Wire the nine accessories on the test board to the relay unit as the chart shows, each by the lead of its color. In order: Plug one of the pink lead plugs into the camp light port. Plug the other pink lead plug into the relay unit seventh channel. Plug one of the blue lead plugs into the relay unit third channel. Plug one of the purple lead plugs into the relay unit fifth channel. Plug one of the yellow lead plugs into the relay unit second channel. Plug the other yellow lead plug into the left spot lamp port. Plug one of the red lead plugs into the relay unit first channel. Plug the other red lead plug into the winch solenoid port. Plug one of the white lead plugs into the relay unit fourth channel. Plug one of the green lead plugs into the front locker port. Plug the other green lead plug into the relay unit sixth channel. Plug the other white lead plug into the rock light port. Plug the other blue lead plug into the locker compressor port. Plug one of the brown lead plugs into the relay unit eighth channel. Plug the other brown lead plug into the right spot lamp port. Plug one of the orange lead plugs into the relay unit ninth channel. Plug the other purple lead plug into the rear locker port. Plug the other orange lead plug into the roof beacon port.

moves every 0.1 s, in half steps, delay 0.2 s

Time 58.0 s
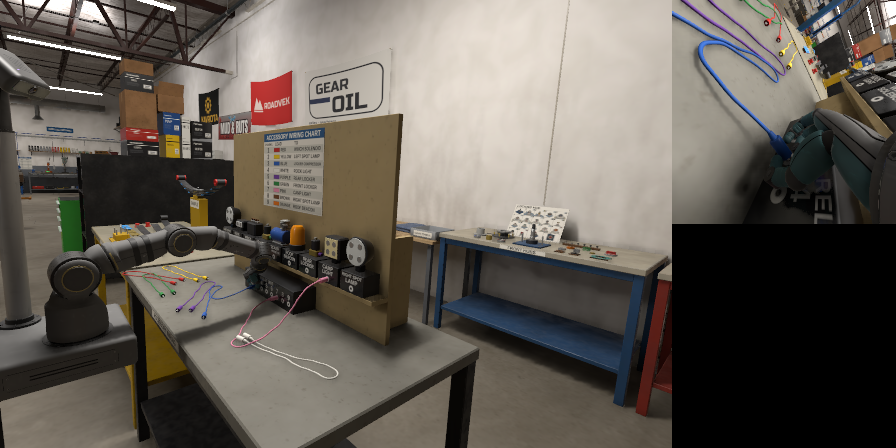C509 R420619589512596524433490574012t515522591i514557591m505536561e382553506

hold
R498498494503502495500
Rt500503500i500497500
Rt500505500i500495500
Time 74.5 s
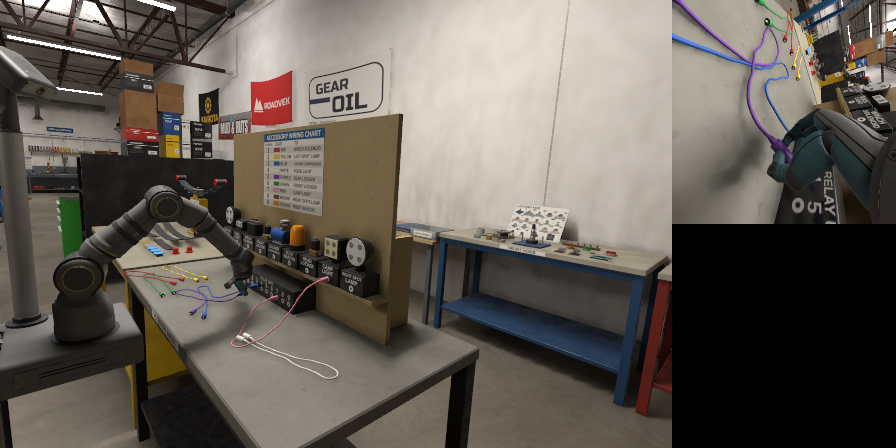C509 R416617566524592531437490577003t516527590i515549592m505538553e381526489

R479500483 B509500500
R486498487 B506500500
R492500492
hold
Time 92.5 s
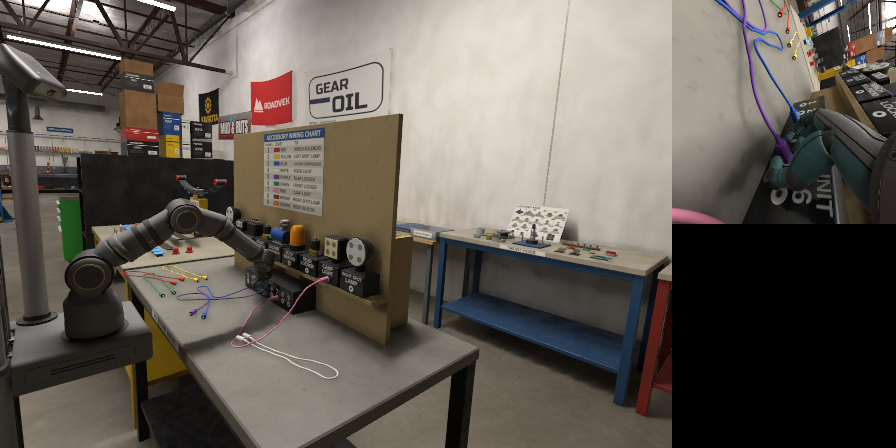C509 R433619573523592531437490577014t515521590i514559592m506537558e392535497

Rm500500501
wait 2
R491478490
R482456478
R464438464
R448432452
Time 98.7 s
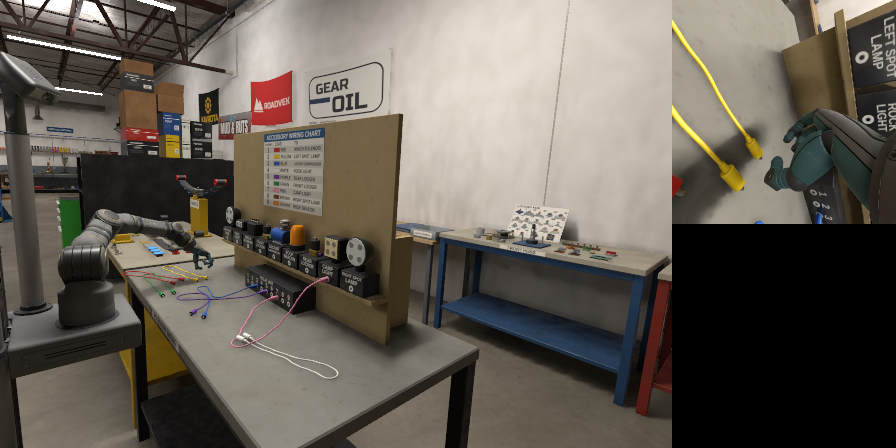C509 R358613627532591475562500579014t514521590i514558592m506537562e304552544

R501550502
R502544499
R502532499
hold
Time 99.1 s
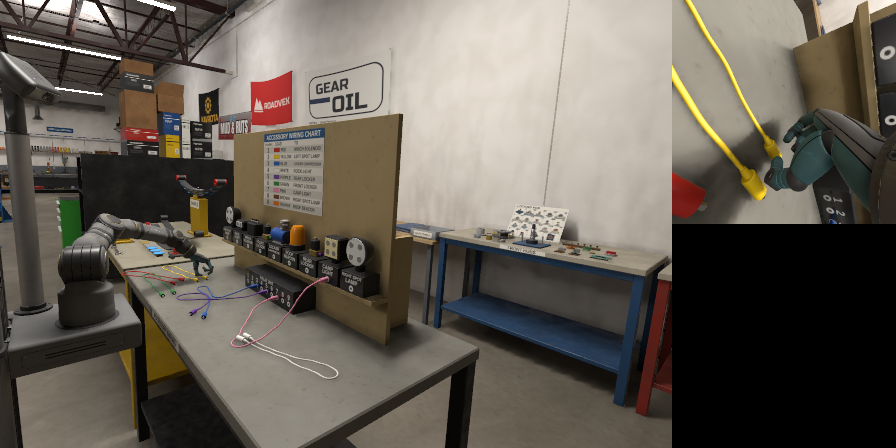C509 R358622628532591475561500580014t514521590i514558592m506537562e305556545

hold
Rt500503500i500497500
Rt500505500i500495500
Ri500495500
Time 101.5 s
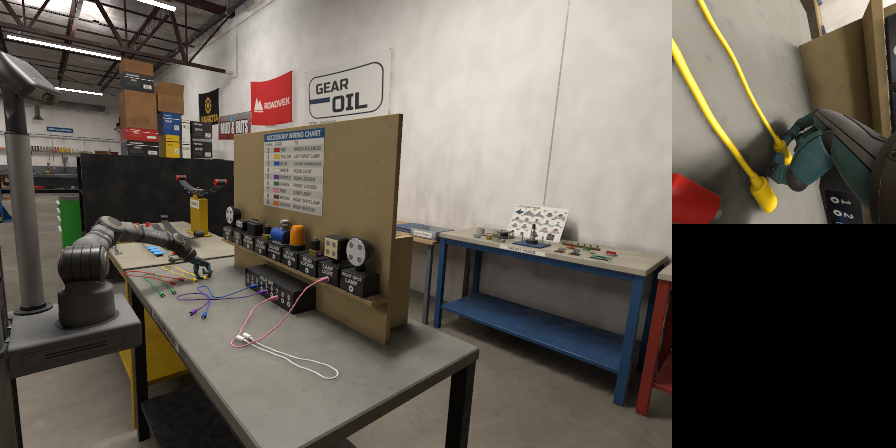C509 R358625628532591475560500580004t515526590i516549592m506537554e305558545

Rt500497500i500502500
Rt499495501i499507500m500500501
Rt499496500i499507500m500500504
Rt500499500i499505500m500500505
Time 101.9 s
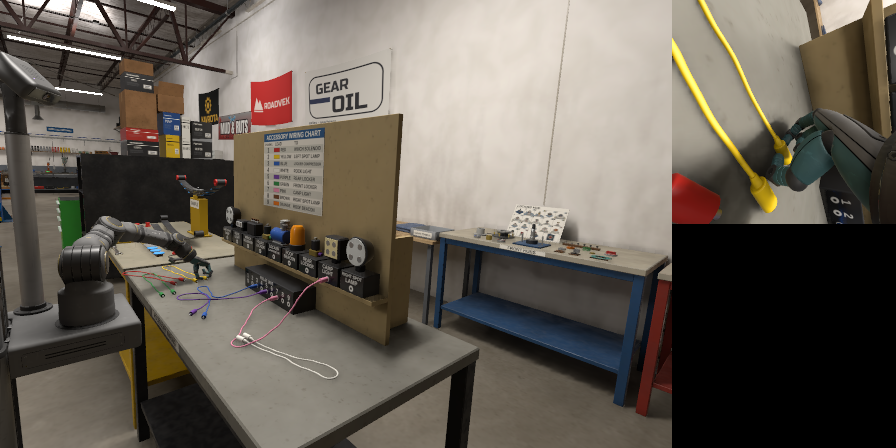C509 R358625628532591475560500580008t515523590i516552592m506537555e305558545

Rt500501500i499501500m500500505
hold
Rm500500502
R502502499t500503500i500497500m499500502
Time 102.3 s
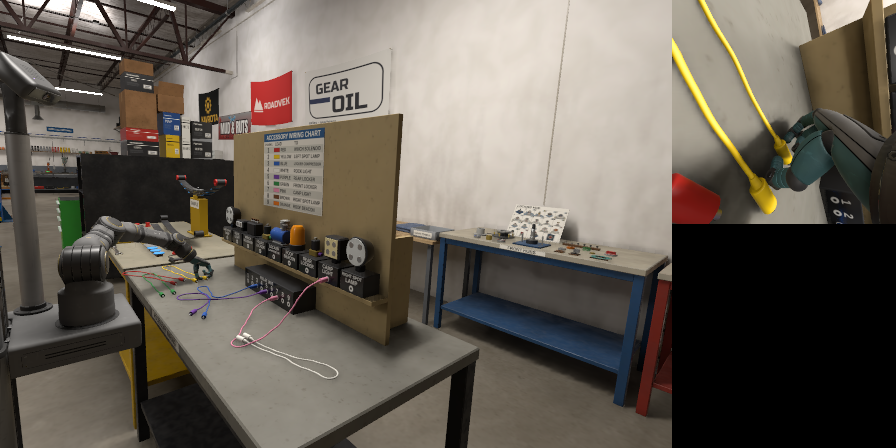C509 R358625628532591475560500580013t514521590i514557592m506537560e305558545

Rt500505500i500495500
hold
Ri500495500
Ri500495500
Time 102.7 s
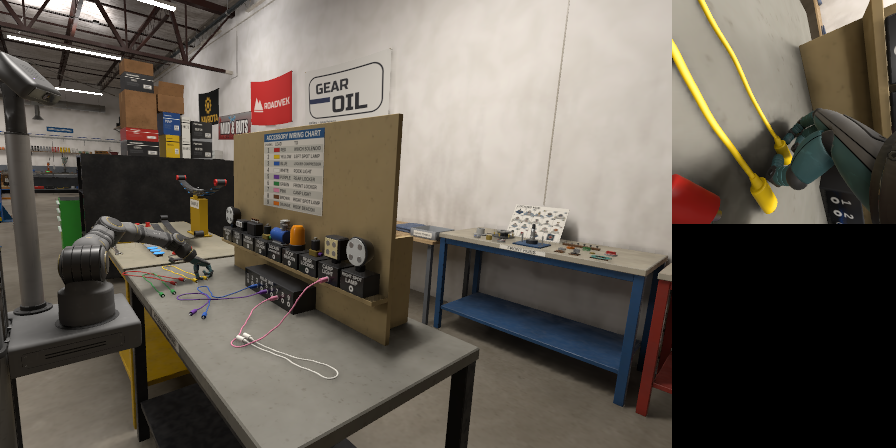C509 R358625628532591475560500580008t514525591i515554592m505536562e305558545

Rt500502500
Rt500500499i500498499
Rt501506496i501493496m500500498
Rt502512493i503488493m501500497
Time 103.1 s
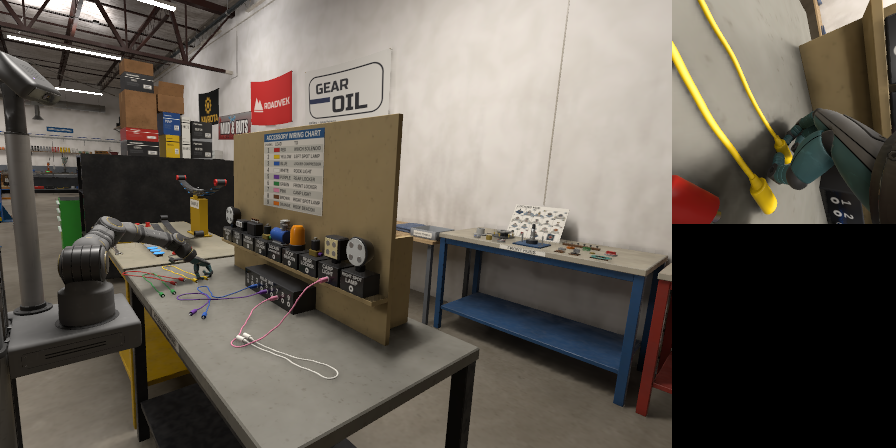C509 R358625628532591475560500580004t514526591i515551592m505536562e305558546

Ri502489494
Rt501508497i501492496m500500497
Rt502509496i499491495m500500497
Rt501505498i500494497
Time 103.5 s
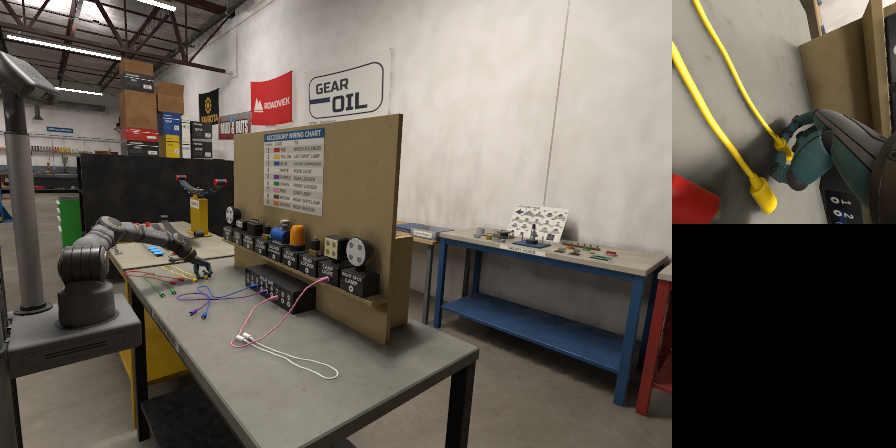C509 R358625628532591475560500580002t514528589i517549590m506536560e305558545

Rt501506498i500493497m500500497
Rt501508497i500492496
Rt501504498i500496498m500500497
Rt501504499
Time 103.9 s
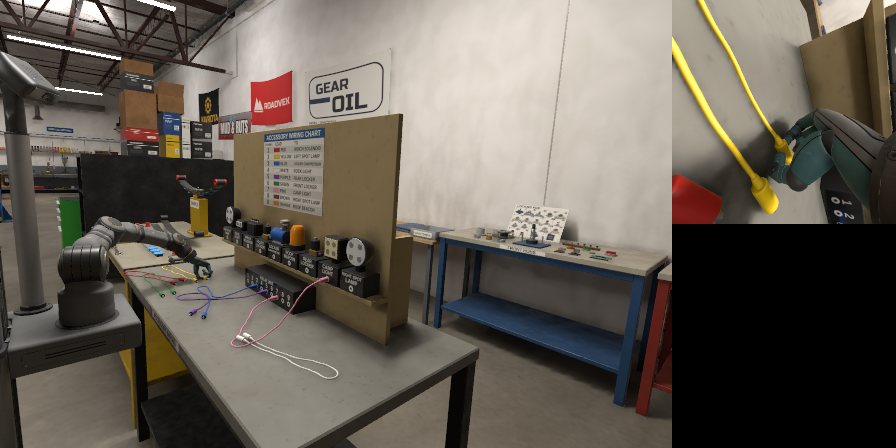C509 R358625628532591475560500580003t515527589i515549590m505536556e305558545

Rm500501498
hold
R501488498
R501468498t501507498i501493498m500501499
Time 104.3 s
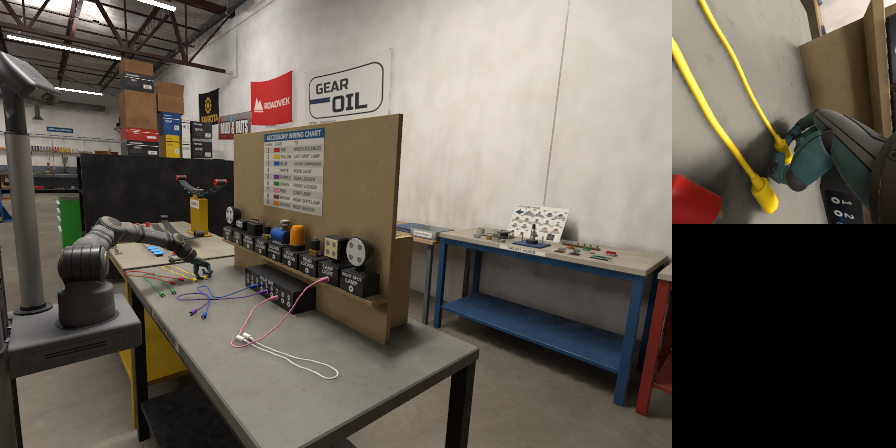C509 R358625628532591475560500580004t515527590i515549590m505537554e305558545

R501440498
R501412498500498500500
R510402489498490501500
R523406471494476502500
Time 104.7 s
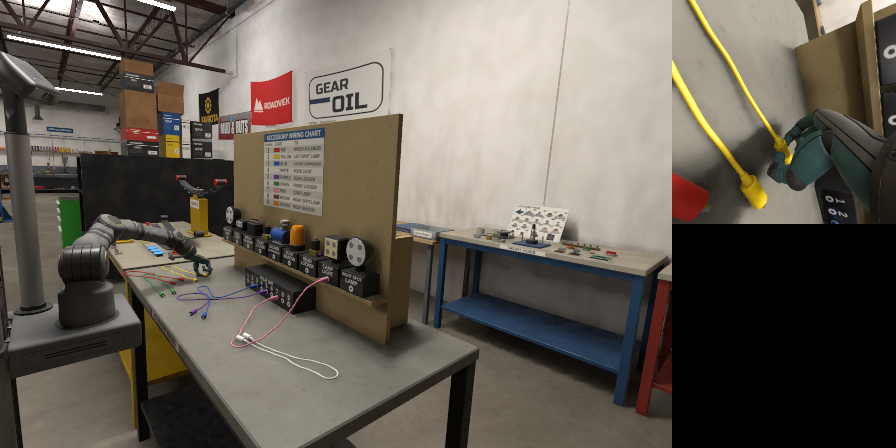C509 R358621628532591475560500580004t515527590i515549592m505538553e305556545

R538428450490460503500
R551458435487448506500
R555484425483440507500t501509496i502491495
R558500422483436507500t501511495i502490494
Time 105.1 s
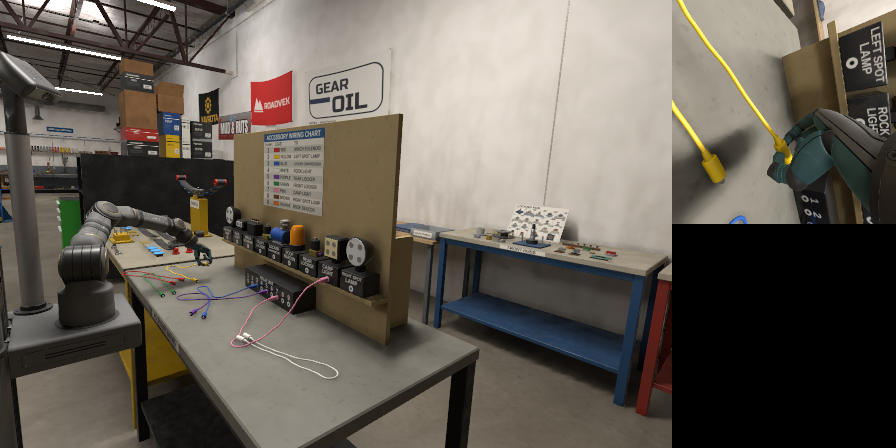C509 R362607623535591477547504588004t515527590i515549592m505538552e306540539

R558504422483434507500t500508497i501493496
R558506422483434505500i501492496
R556504423483434505500t501510496i502491495
R556504423484434502500t501512495i502489494
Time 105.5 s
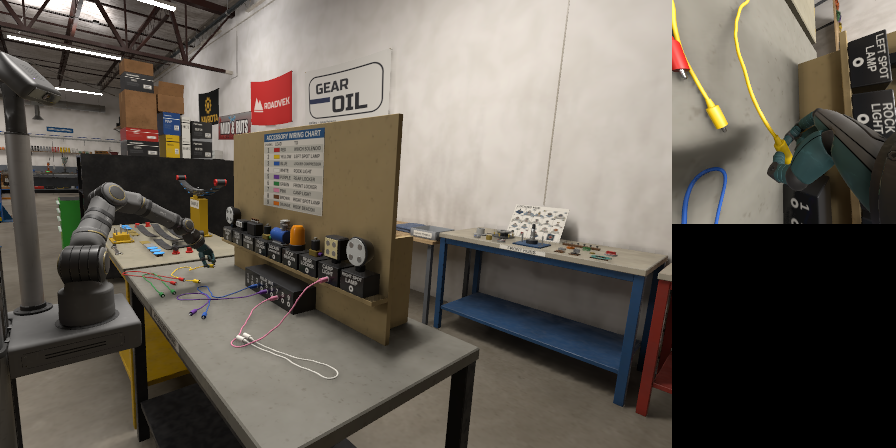C509 R370607613538590481520512597004t515527590i515549591m505538552e314528534

R558504422484434500500t502513494i503488493
R558502422483434498500t502515492i503486491e598466441
R558502422483434498500t502516492i503485490e588476443
R558504422482434496500e577484446
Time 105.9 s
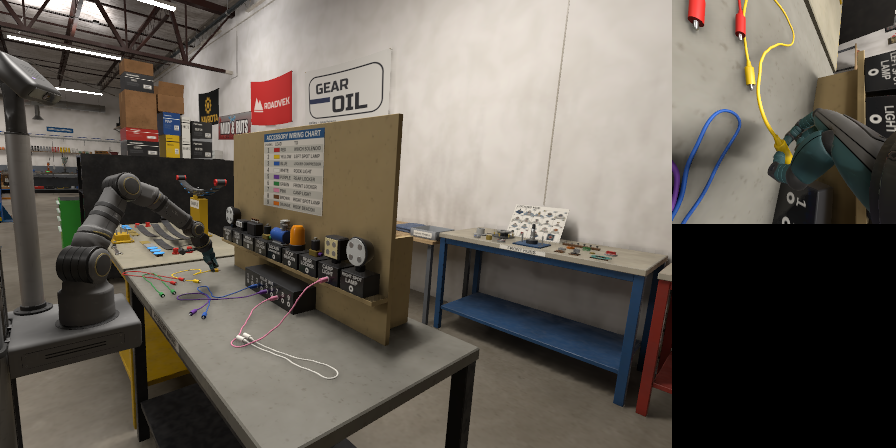C509 R378608602543589486487521597003t515528590i515549592m505538552e331519526

R563512425484434496500t502514493i503486491e573494456
R569524432484436496500i502485490
R568536451487446497500t501510495i502489493
R562548475489462499500t500506498i501493496
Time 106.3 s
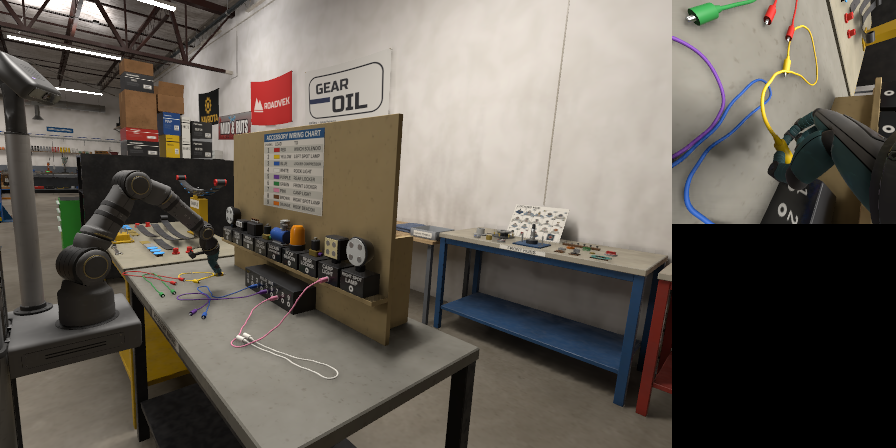C509 R387609591548587494457530585003t515528590i516549592m505538552e344515518

R546546494494478500500
hold
hold
R504506501500498500500t501507497
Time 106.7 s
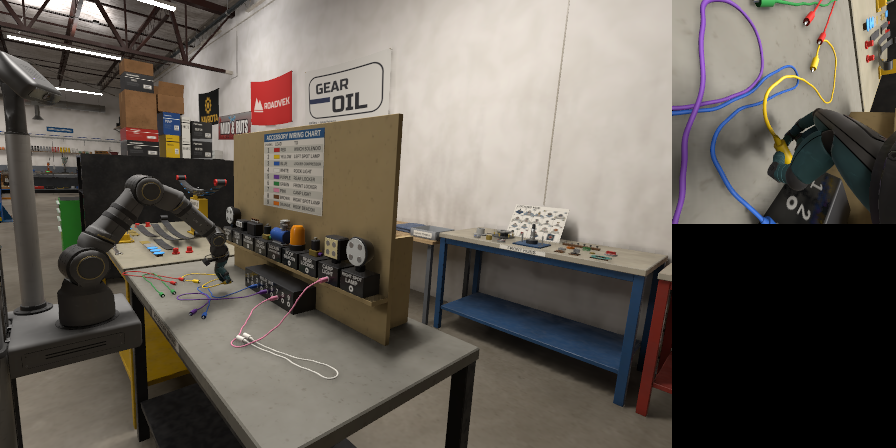C509 R396616587549587499441535573004t515527590i515549592m505538552e354520518

R502502499
hold
hold
R520502499497494505500
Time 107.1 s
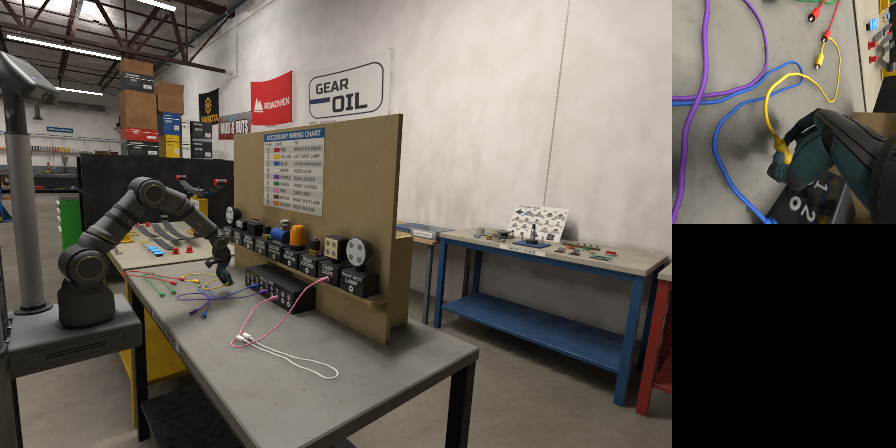C509 R397617587550587499440535572004t515527590i515549592m505538552e355521519

R542506501494488508500
R562508508490484511500
R569510517492484508500
R564506522493488506500t500508496i502492495
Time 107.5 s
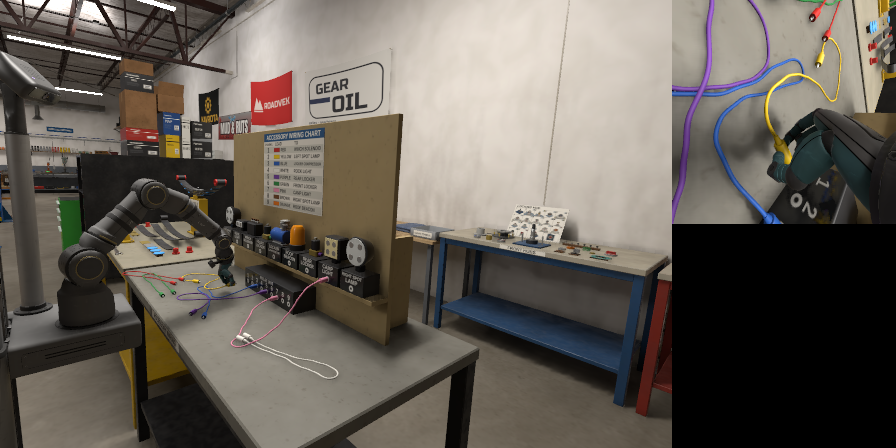C509 R400618588548588500437535570004t515527590i515549592m505538552e357522519

R552504525t500510495i502490494
R539502523t500511494i502489493
R530500521t501513494i502487492
R526500518t501511495i502489493
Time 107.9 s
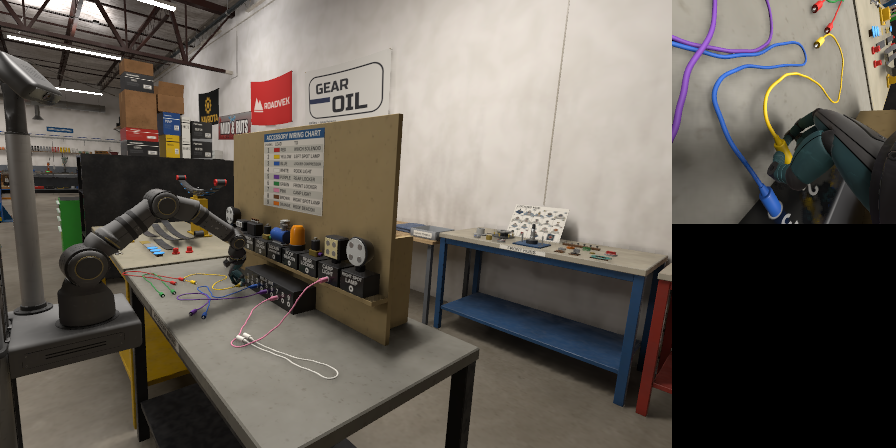C509 R409619591545589499432535564003t515527590i515549591m505538552e363530523

R521498515t500506498i501492496
R520498513
R517498510t502506498
R515498508t502507497
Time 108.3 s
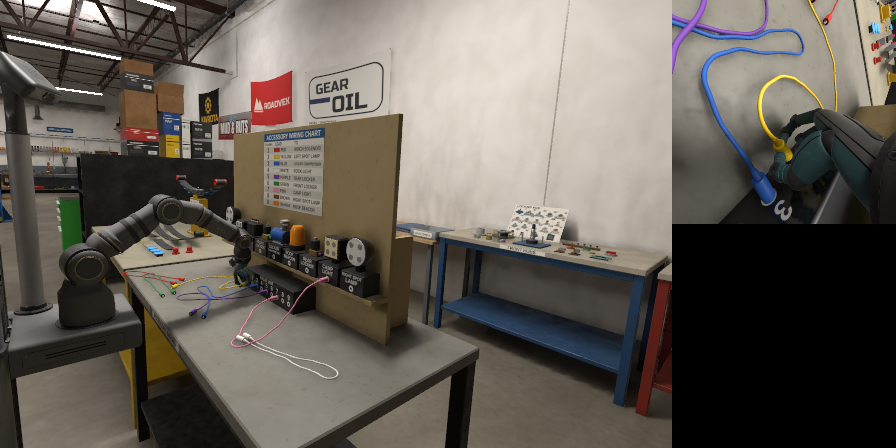C509 R412619594545589499432535564003t514527590i518549591m505538552e365534525

R517498508t501508497
R515500510t500510496i502491495
R517500510t500512495i502489494
R517500510t500513494i503488493
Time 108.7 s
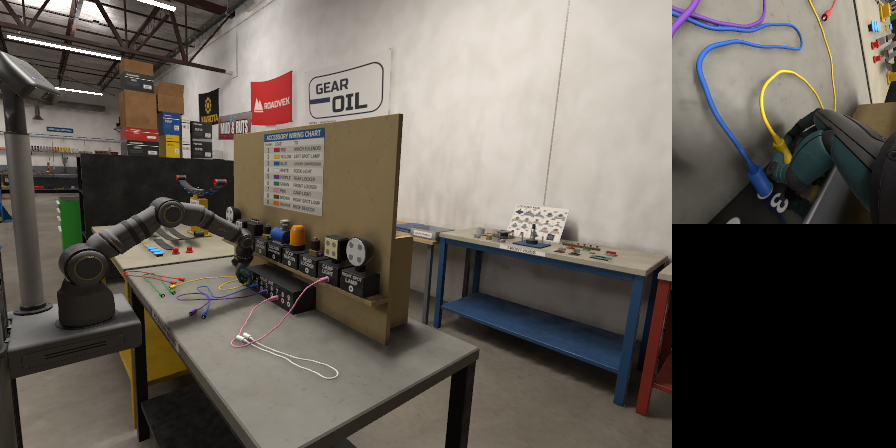C509 R414619595545590499431535564004t516527590i515549591m505538552e366537526

R517500508t500514493i503486492
R516498506t499515492i503485490
hold
hold
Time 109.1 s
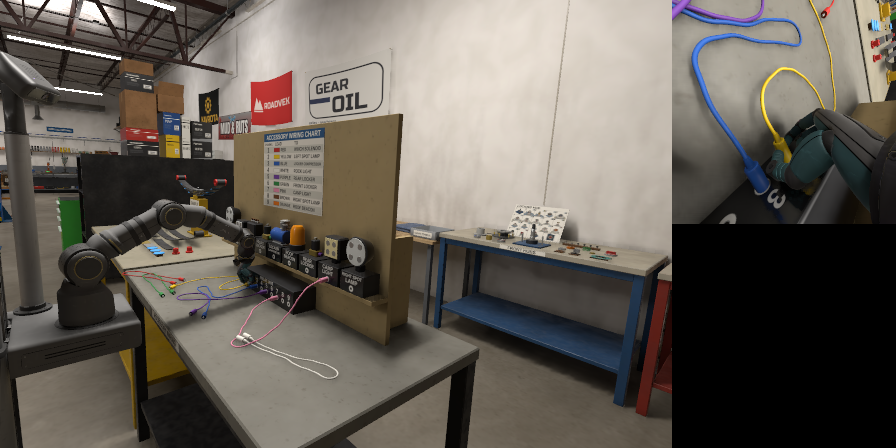C509 R415619596545590499431535564003t517528590i515549591m505538552e367539527

hold
hold
R506500498
R503500495t499511495i502488493
R501500496t499504499i500495498
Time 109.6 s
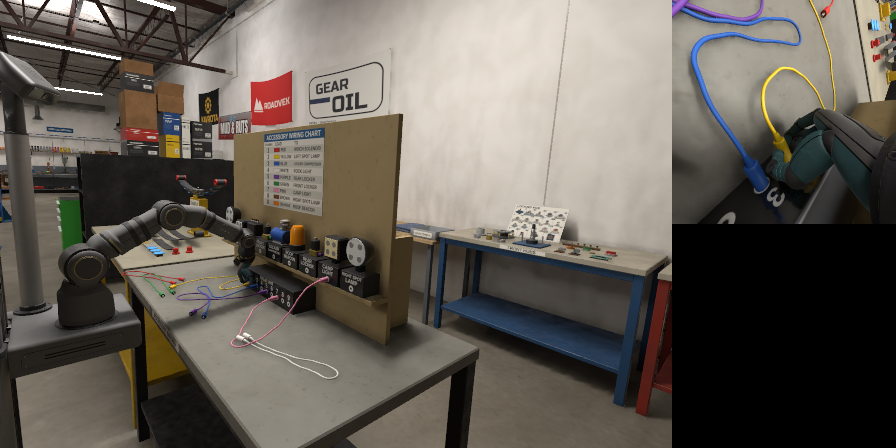C509 R415619596545590499431535564003t517528590i516549591m505538552e367539527

Rt500499500i501500500
Ri501501500
Rt501498500i501501500
Rt500497501i500502500
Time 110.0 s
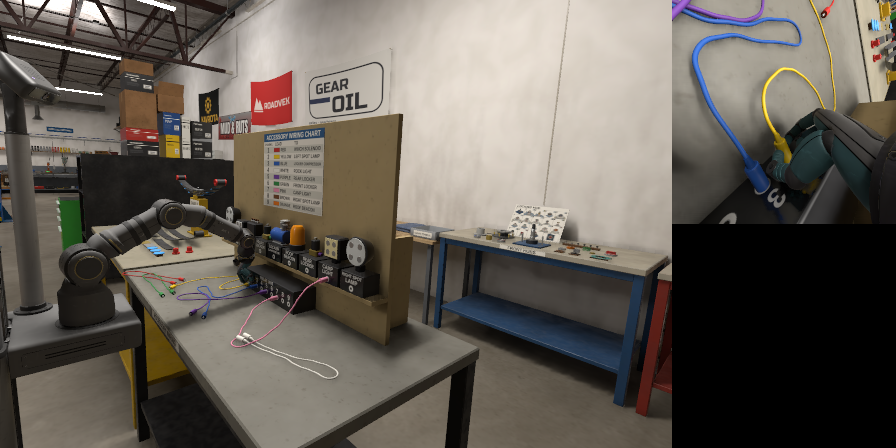C509 R415619596545589499432535564004t517527590i515550591m505538552e367538527

Rt499494500i499506500m500499501
Rt498494500i499508499m500499505
Rt497497500i498506500m500498506
Ri499502500m500499507
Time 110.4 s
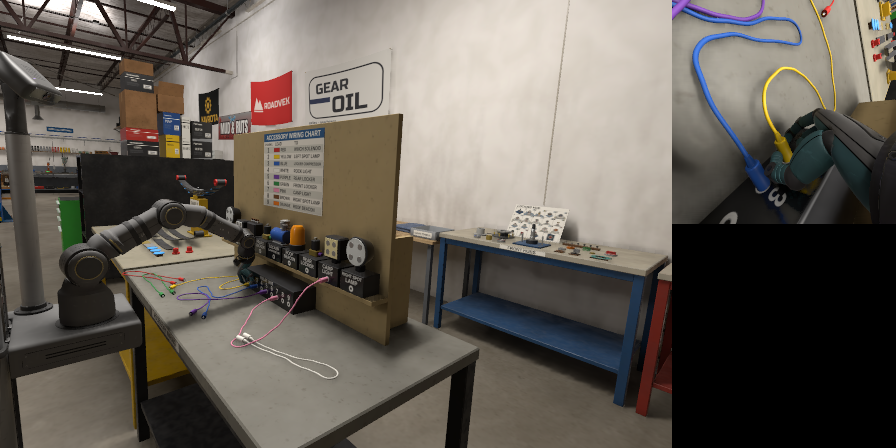C509 R415619596545589499432535564009t517524590i516553592m505538553e367538527

Rm500500505
Rm500500504
hold
Rm500500501
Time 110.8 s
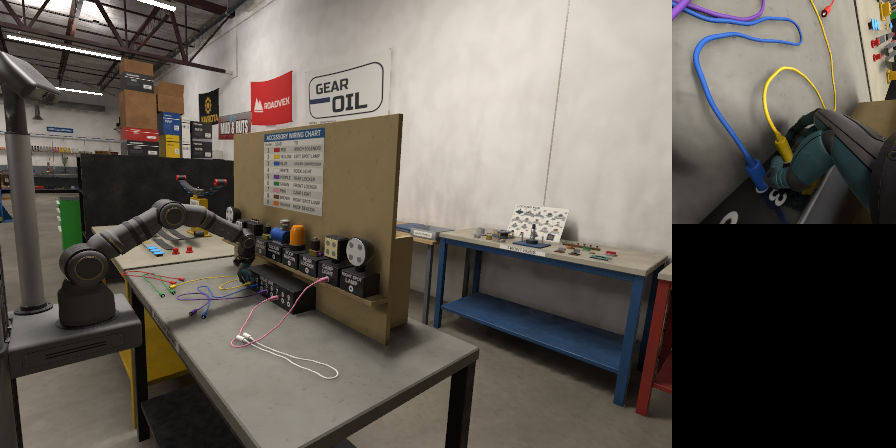C509 R415619596545589499432535564014t514521590i514559591m505536560e367538527

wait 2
R488476495
R473456491
R452436474
R437432459
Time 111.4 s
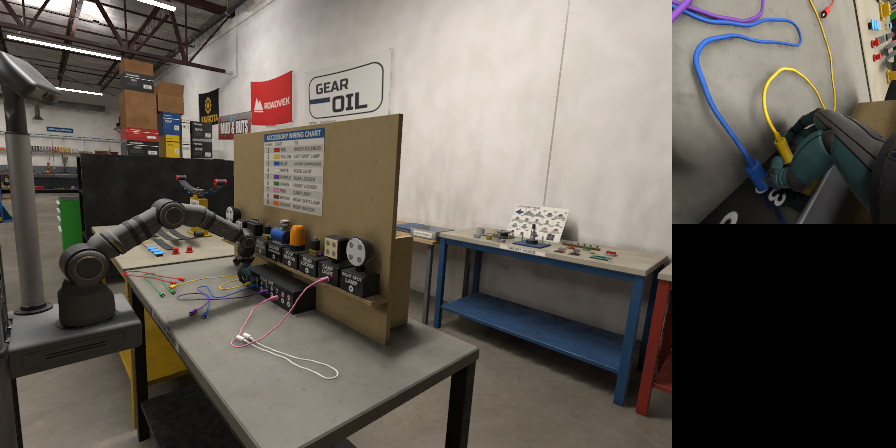C509 R415618596545589499432535564013t514521590i514558591m505536562e367538527

R435436451
R440448454
R458464466
hold
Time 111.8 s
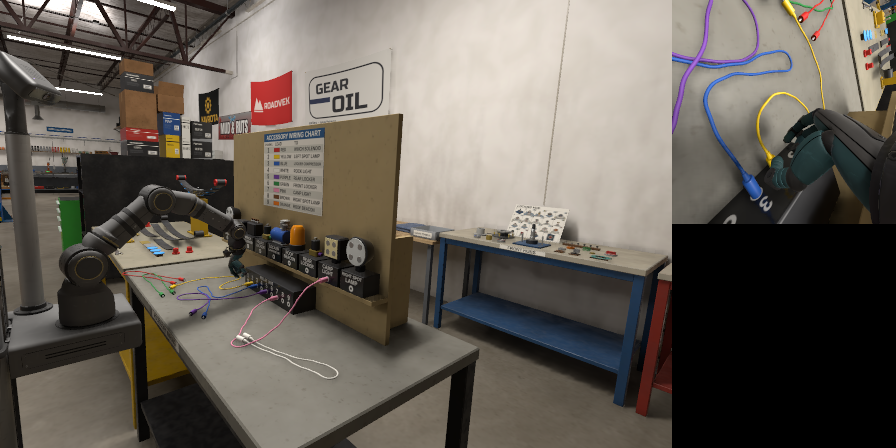C509 R406608590545589500432535564013t514521590i514558591m505536562e361527521

hold
hold
hold
hold
